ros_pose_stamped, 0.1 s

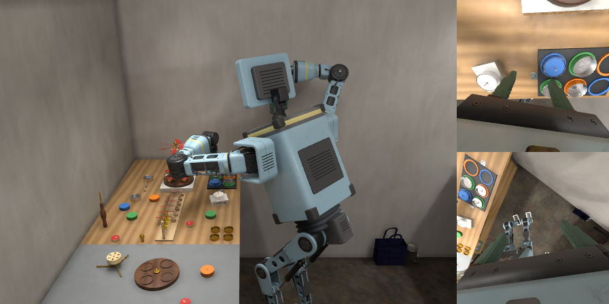R 341 -265 1187, 0 0 -100, 0 -100 0, 110. L 436 158 897, -4 -2 -100, 49 -87 0, 66. Base. Camera -978 1348 1779, 68 -63 -38, -69 -73 -3
right_pose: {position: {x: 0.3414, y: -0.2648, z: 1.1870}, orientation: {x: -1.000, y: 0.000, z: 0.001, w: 0.001}}
right_gripper: {position: 0.1100}
left_pose: {position: {x: 0.4360, y: 0.1578, z: 0.8974}, orientation: {x: 0.967, y: 0.256, z: -0.023, w: 0.004}}
left_gripper: {position: 0.0655}
base: {forward: 0.0000, left: 0.0000, turn_left: 0.000}

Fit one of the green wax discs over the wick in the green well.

right_pose: {position: {x: 0.3415, y: -0.2647, z: 1.1871}, orientation: {x: -1.000, y: 0.000, z: 0.001, w: 0.001}}
left_pose: {position: {x: 0.3980, y: 0.1959, z: 0.9109}, orientation: {x: 0.965, y: 0.255, z: -0.053, w: 0.010}}
base: {forward: -0.0002, left: -0.0002, turn_left: 0.000}
